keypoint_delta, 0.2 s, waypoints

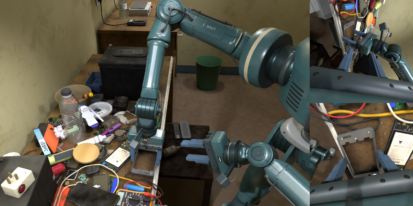R -44 686 659, -6 100 -3, -98 -6 18, 77. L 87 566 575, -79 38 48, -32 -93 19, 40. Camera 704, -1 57 82, 100 2 0

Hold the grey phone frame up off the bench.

R501489506490499502510501498
